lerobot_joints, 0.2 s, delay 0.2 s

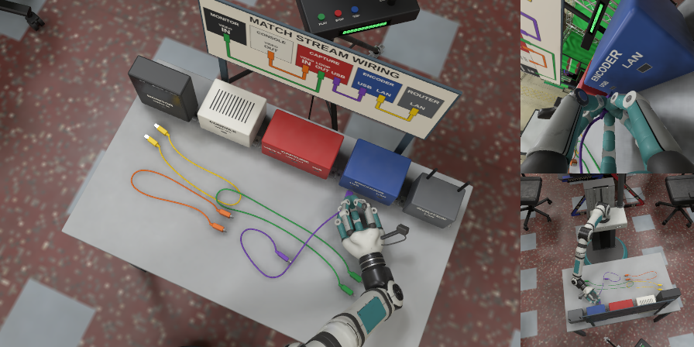R joints 30 69 73 102 70 64, 798 -154 53, 77 62 -15, -37 25 -89, 7, tips 0 -11 143, 7 -3 140, 6 8 142, -4 12 143, -11 -7 143. Torso joints 664. Base. Camera 387 -98 1403, 27 13 -95, 43 -90 0
{"j1.pos": 29.7, "j2.pos": 68.8, "j3.pos": 72.5, "j4.pos": 101.5, "j5.pos": 70.4, "j6.pos": 63.6, "grip.pos": 5, "thumb_x.pos": 0.0, "thumb_y.pos": -11.5, "thumb_z.pos": 142.7, "index_x.pos": 6.7, "index_y.pos": -2.7, "index_z.pos": 140.4, "middle_x.pos": 6.4, "middle_y.pos": 8.2, "middle_z.pos": 142.5, "ring_x.pos": -4.4, "ring_y.pos": 12.4, "ring_z.pos": 143.5, "little_x.pos": -10.5, "little_y.pos": -7.2, "little_z.pos": 143.3, "t1.pos": 664.0, "forward.pos": 0.0, "left.pos": 0.0, "turn_left.pos": 0.0}

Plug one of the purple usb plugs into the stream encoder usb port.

{"j1.pos": 29.0, "j2.pos": 67.4, "j3.pos": 75.0, "j4.pos": 105.2, "j5.pos": 67.5, "j6.pos": 61.0, "grip.pos": 0, "thumb_x.pos": 0.0, "thumb_y.pos": -1.1, "thumb_z.pos": 136.3, "index_x.pos": -6.3, "index_y.pos": 2.2, "index_z.pos": 131.0, "middle_x.pos": -4.1, "middle_y.pos": -5.3, "middle_z.pos": 131.0, "ring_x.pos": 4.6, "ring_y.pos": -6.6, "ring_z.pos": 129.7, "little_x.pos": 8.4, "little_y.pos": 3.3, "little_z.pos": 129.9, "t1.pos": 664.0, "forward.pos": 0.2, "left.pos": 0.0, "turn_left.pos": 0.0}
